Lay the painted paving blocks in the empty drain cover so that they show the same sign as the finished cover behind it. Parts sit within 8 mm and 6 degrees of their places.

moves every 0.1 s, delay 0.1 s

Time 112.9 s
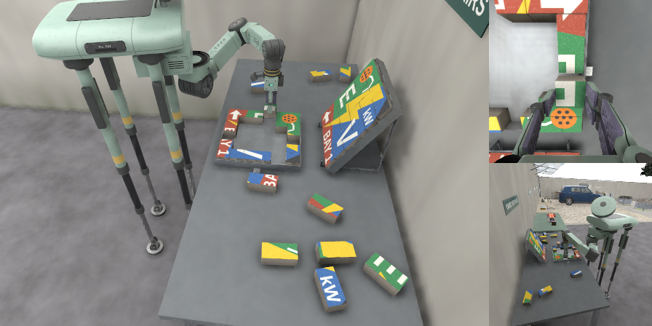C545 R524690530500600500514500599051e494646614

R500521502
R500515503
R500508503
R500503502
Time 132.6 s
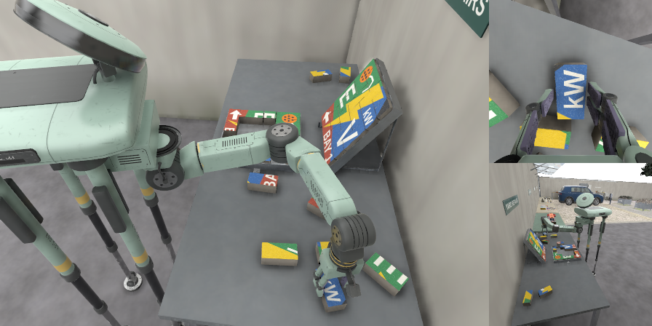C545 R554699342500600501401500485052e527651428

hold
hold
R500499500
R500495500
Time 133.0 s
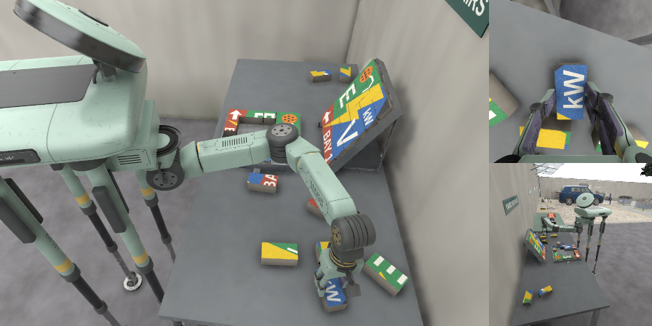C545 R554699342500600500401500485051e527651428

R500488500
R500477500
R499470501
R498467508e494475505
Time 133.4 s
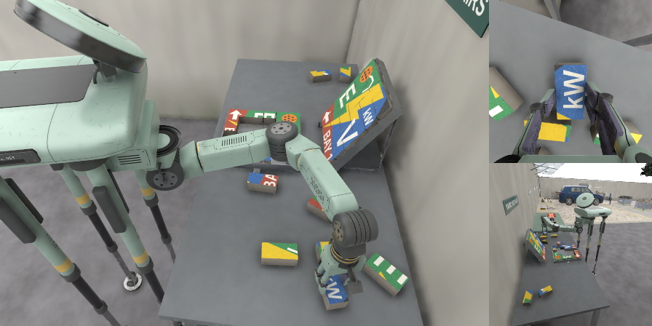C545 R554692343500600500401500485051e526647427

R496471518500501500500e492475515
R493481536500502500500e490483533
R489491551500503500500
R487497563500504500500
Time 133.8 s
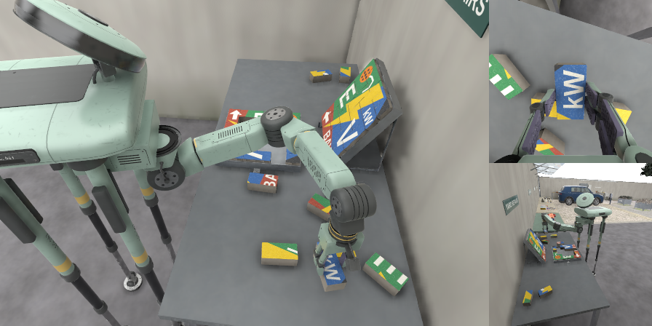C545 R552684356501600500401501487051e522640440

R486498567500504501500
R486499568501504501500e472500559
R486499569501504501500e463492559
R485499569501505500500e459494556
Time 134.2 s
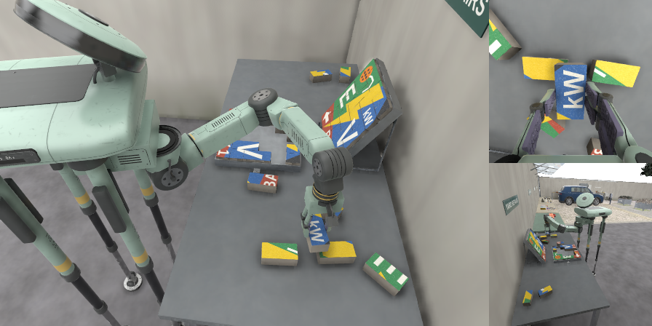C545 R546684384501600500400501493051e511640466

R485498568500505500500
R485499569500504501500e454504549
R486499568500504501500e448496544
R486499569501504501500e447498539
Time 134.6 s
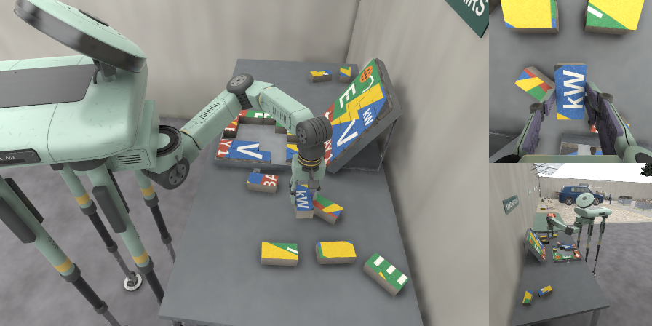C545 R541684412501600499400501500051e492640487

R485498568501504500500e447503534
R485499568501504500500e444497528
R486499569501504500500e444498524
R486499566500504501500e449500518
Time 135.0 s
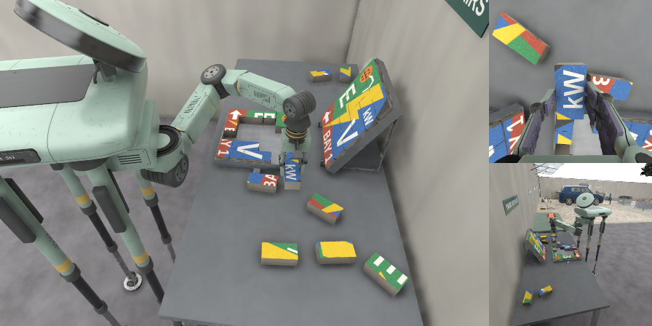C545 R535684441501600500400501506051e469640500

R487499564500504501500e449496513
R487500560501504500500e456498509
R489500552501503500500e466504507
R492501540501503500500
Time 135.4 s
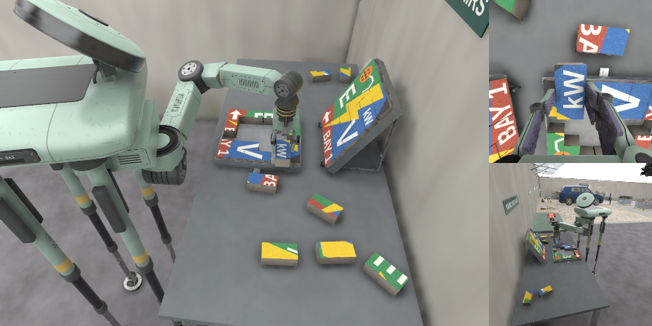C545 R530684468501600500401501512051e451641505

R495501527
R497500514
R498500507
R500499502
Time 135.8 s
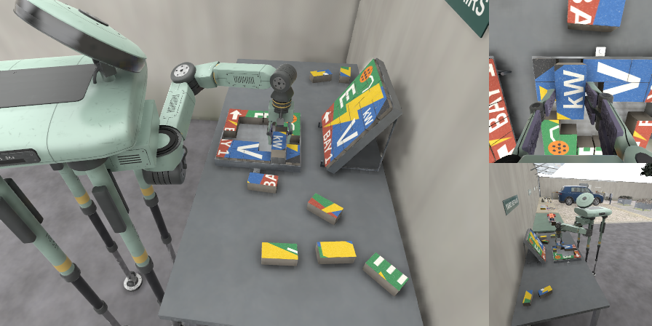C545 R529685473501600500401501513051e446643506

hold
hold
hold
R501501498
R502503496
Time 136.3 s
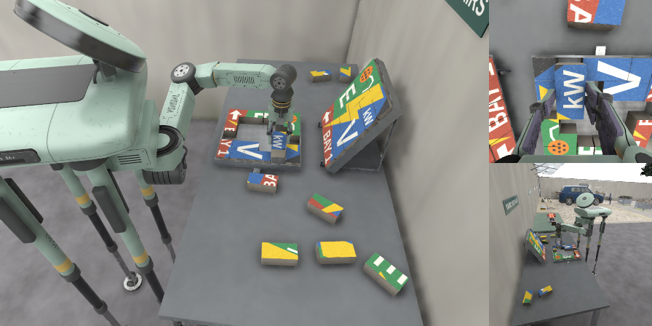C545 R529685473501600501401501513051e447643506

R502504496499500501500
R501504498
R500509500
R500514500
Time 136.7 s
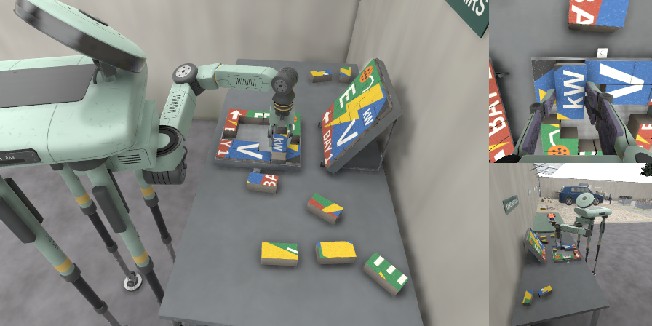C545 R530688472500600500401500513051e448644506

R500517499
R500516498
R501511497
R501506497
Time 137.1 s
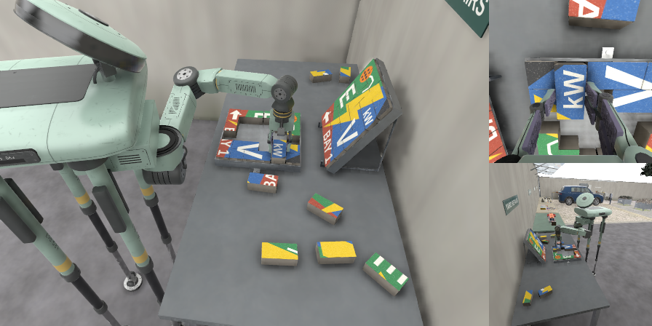C545 R530695472500600500401500513051e448647507

hold
hold
R500498500
hold
R500500500500500500510
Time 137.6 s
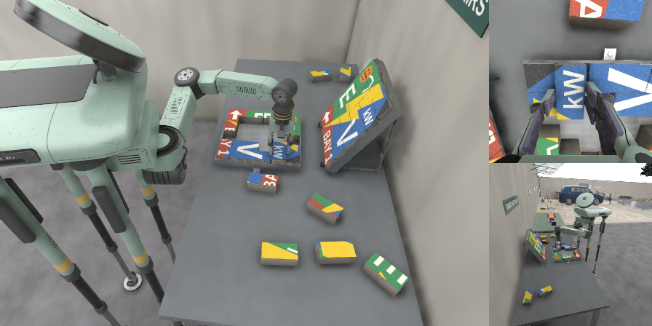C545 R530696471500600500401500513051e448648507

hold
hold
R500500500
R500499500
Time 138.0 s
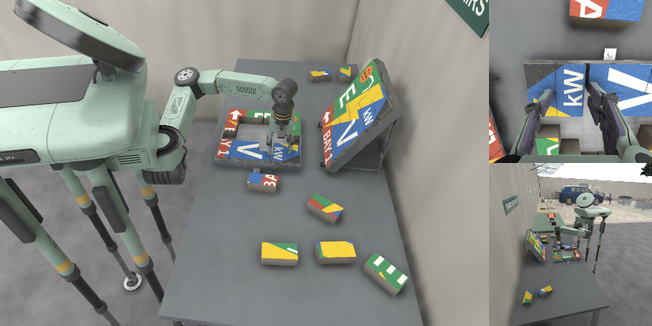C545 R530696471500600500401500513061e448648507

R500495500
R500490499
R503484493500497500500
R506481484500493500500
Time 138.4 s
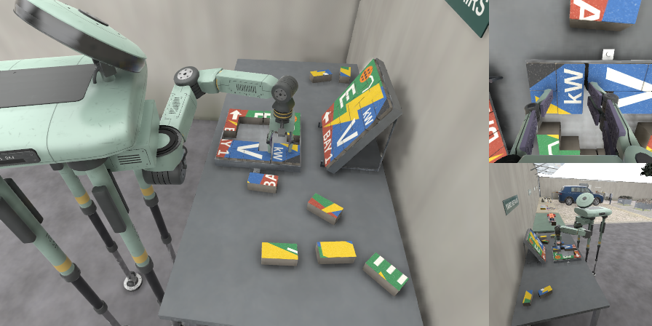C545 R531692470500600500401500511061e449646506

R513486469500486500500
R519492456500480500500
R524498447500476500500
R527499443500473500500
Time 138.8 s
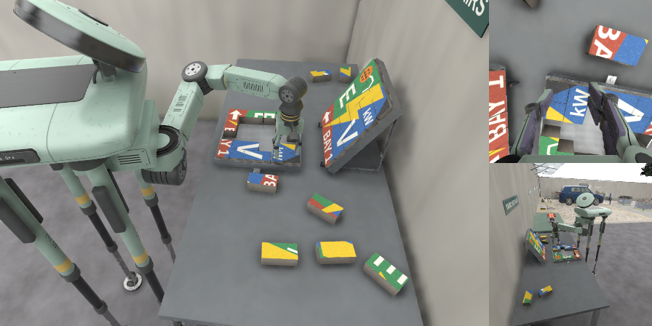C545 R538688454500600500401500486061e462638502

R529500442500472499500
R531500442500472499500
R531501446500473499500e552500473
R533501446499474499500e552505470
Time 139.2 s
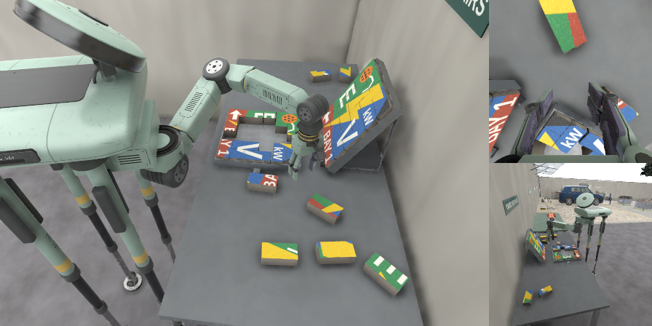C545 R550688429500600501414500448061e483633490

R531502453499477500500
R527502460499479500500
R521502469500484499500
R516503479500488499500
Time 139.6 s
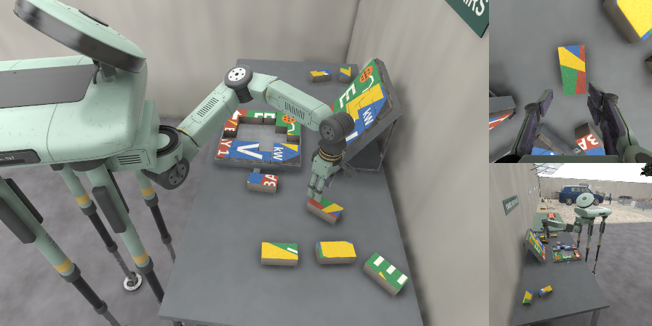C545 R560689412499600500433500425061e498632477

R509502489500493499500
R504502495
hold
hold
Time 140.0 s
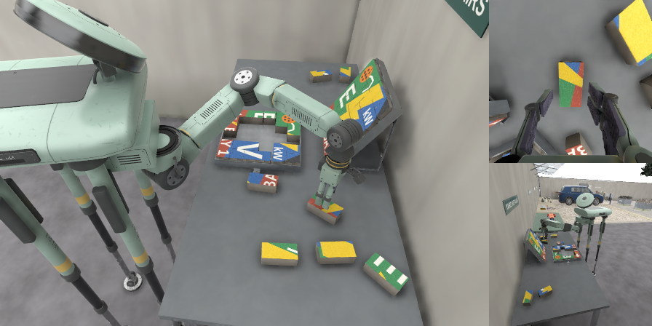C545 R563690409500600500438500421061e501632474

hold
hold
hold
R500500501
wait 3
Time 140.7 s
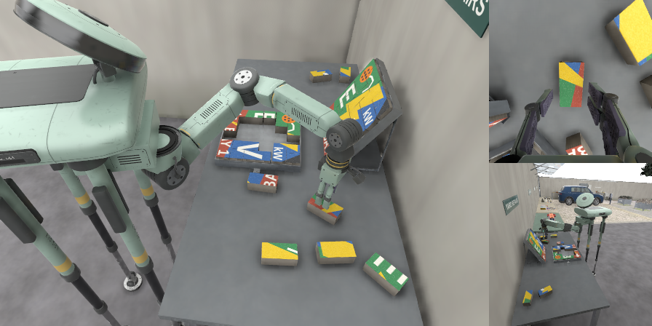C545 R563690409500600500438500421061e500632475

R500504500
R500509500500501500500
R500517500500502500500
R500521500
R500519500
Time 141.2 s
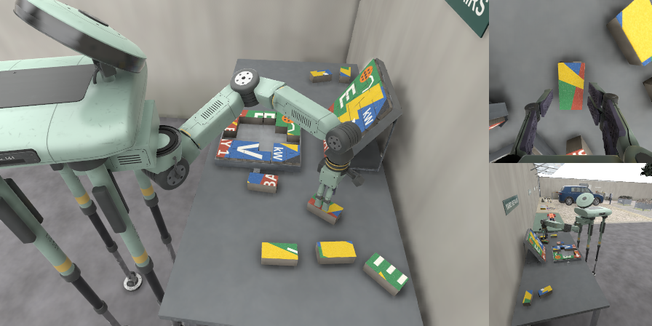C545 R563694409500600500437500423061e501635475

R500513500
hold
R500502501
hold
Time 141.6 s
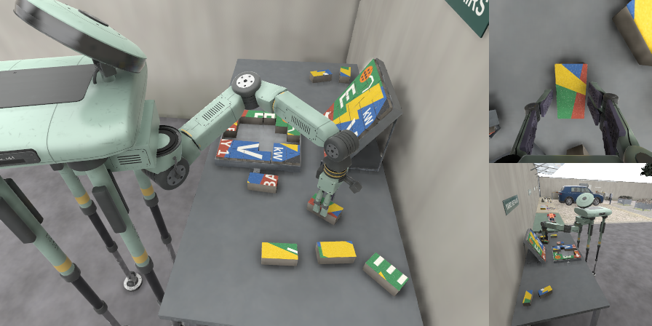C545 R563699409500600500437500423061e502636476

hold
R500500500500500500482
hold
hold
hold
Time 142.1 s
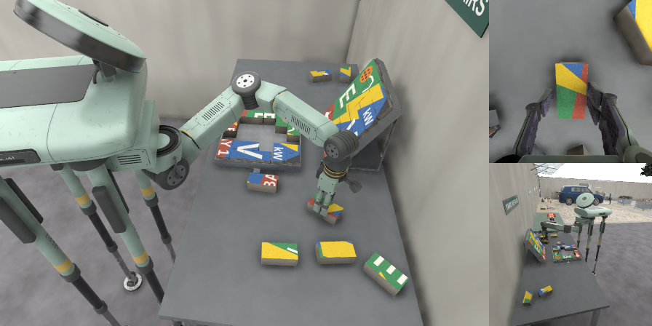C545 R563699409500600500437500423053e502636476

hold
hold
R500499500
R500495500
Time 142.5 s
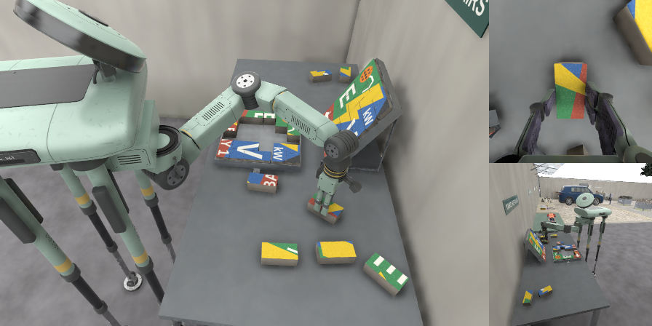C545 R563699409500600500437500423051e502636476

R500488500
R500477500
R499470501
R496468506500502500490
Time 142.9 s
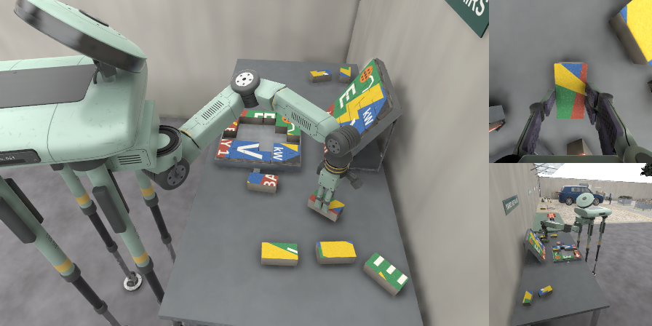C545 R563692409500600500437500423051e501633475

R491472514500504500500
R482482527500508500500
R473491540500511500500
R468497550500514500500
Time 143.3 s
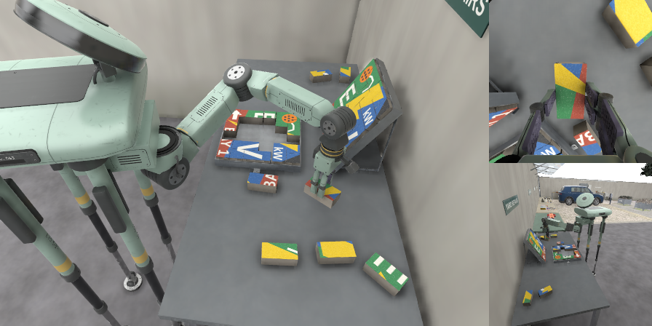C545 R556684420501600500429501430051e491630483

R466498552500514501500
R465499553500515501500
R464499554500515501500
R464499554500515501500
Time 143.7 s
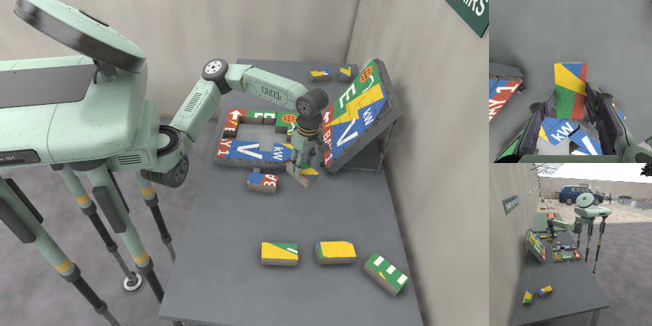C545 R540684445500600500414500449051e471635497

R464499554500515501500
R464500555500516500500
R465500555500516500500e443505511
R464499555501515501500e444502506
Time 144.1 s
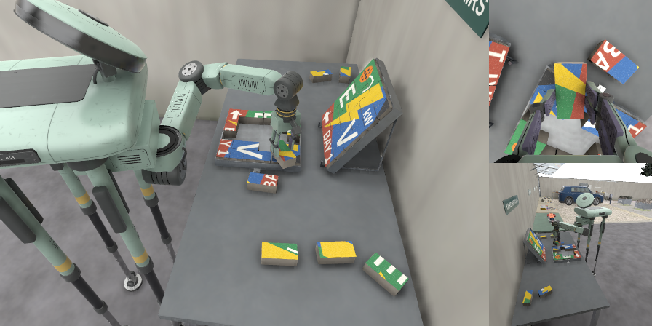C545 R528684465501600499406501467051e448641505

R464498555501515501500e445496500
R465499553500515500500e448498497
R465499554500515500500e453503496
R465499554500515500500e456499493
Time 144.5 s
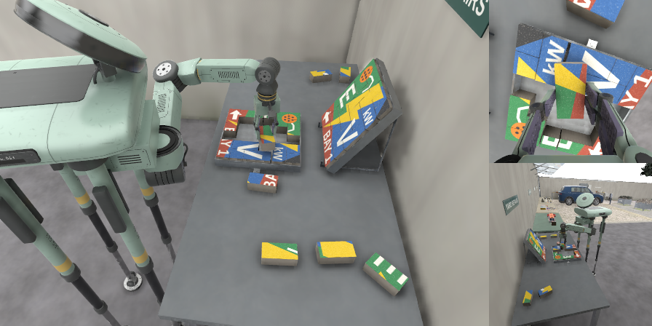C545 R514684488501600499401501488051e426641505

R467500551501514501500e462496491
R469499547501513501500e470501493
R473501541501512500500e475501493
R480501531500509500500e481493492
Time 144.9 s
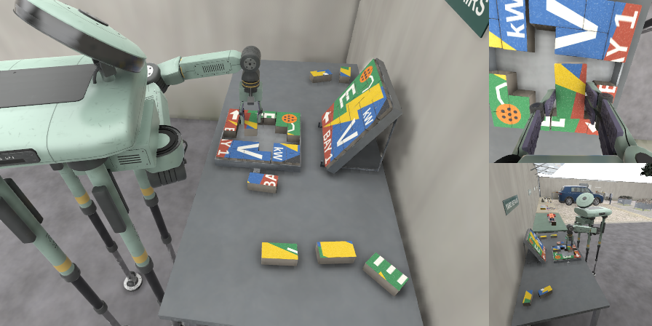C545 R501684507500600500400500507051e412641502

R486501521500506500500e488492493
R492500512500504500500
R497499506
hold
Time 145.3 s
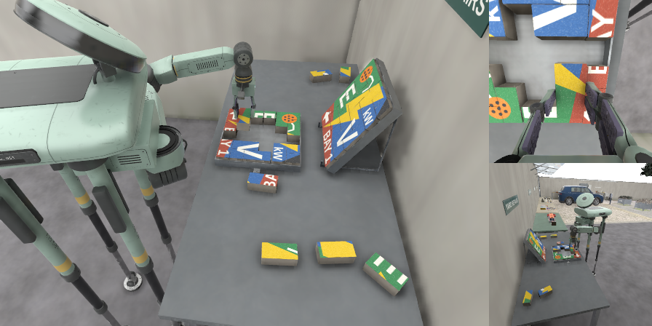C545 R497685514501600499401501513051e409640500

hold
R500499499
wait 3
R500502500
R500506500501500501500
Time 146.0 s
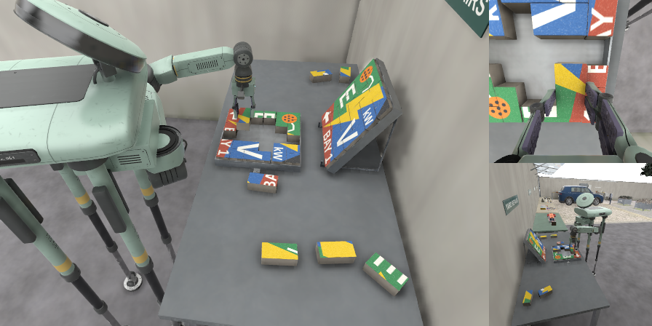C545 R497685514500600500401500513051e409640500

R501512500501500503500
R502517500501500506500
R503520502500500508500
R502519503501500508500
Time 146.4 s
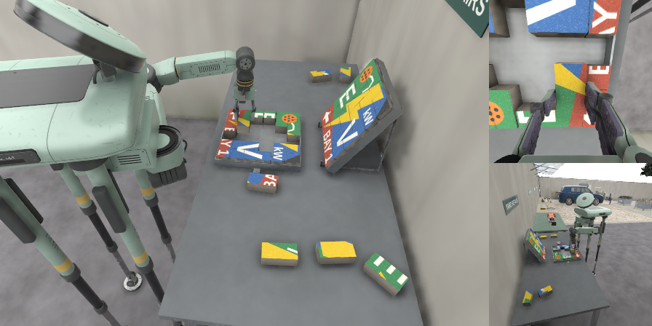C545 R498691514494600501401494513051e413641502

R501513504501500505500
R499507505501500503500
hold
hold
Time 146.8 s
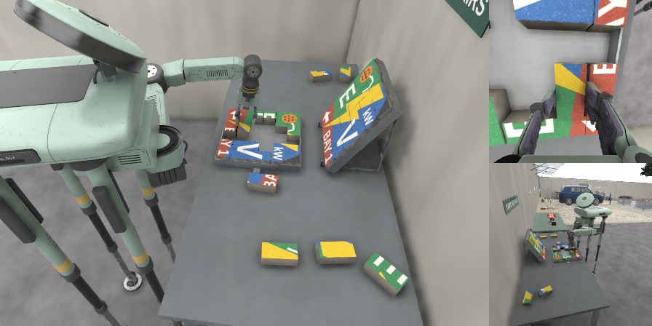C545 R498697516487599502402487513051e416641503

hold
R500500501500500500510
hold
hold
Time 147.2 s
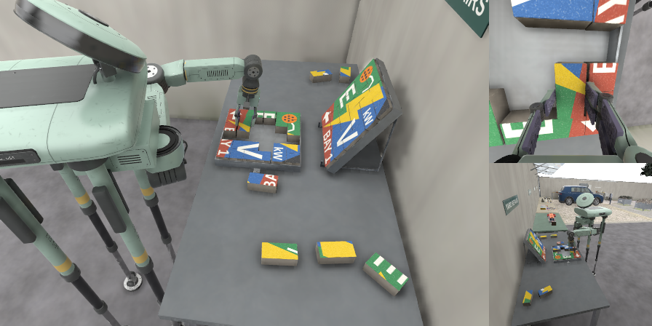C545 R498697516488599502402487513056e416641503

hold
R499500499
R496500500
R492500501
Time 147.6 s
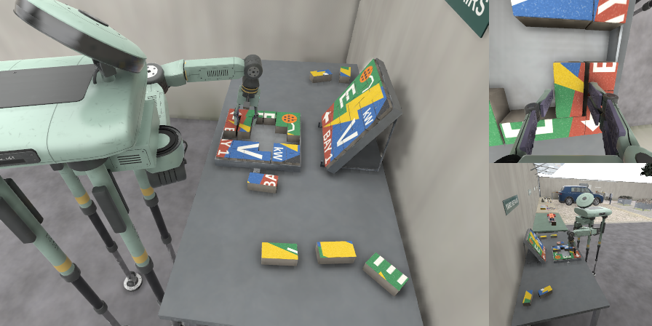C545 R498697516487599502402487513061e416641503

R491500501
R493500501
R499499500
R502497500
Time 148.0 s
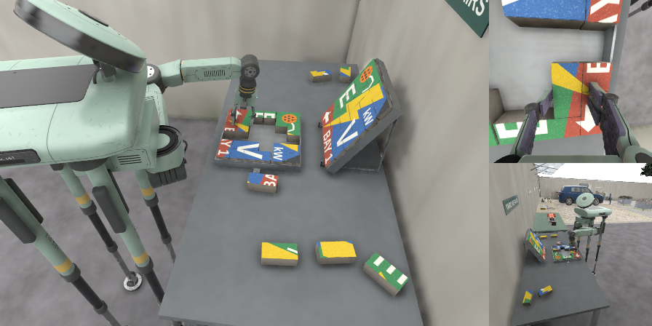C545 R495697516488599502402488513062e413642502

R503493500
R502488499
R502483493500504500500
R504480484500509499500
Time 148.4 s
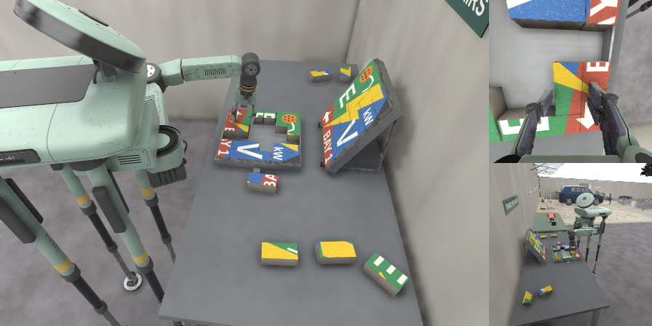C545 R496693516487599502402487514061e414639502

R508485469500519499500
R511492456499527498500
R513498446499532498500
R514500441498535498500
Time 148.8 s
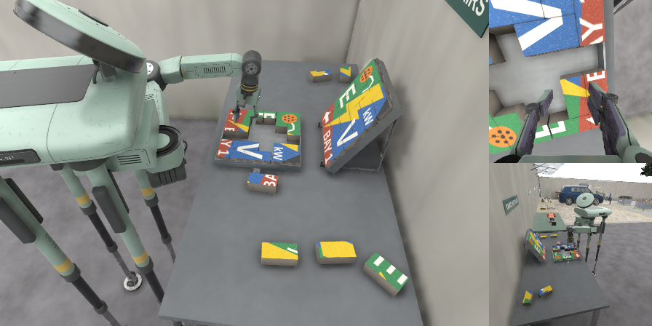C545 R499688502491599505410490542061e416638502

R514500440498536498500
R515500440497536498500
R514501441497536499500e527504507
R514501441497536499500e533502506
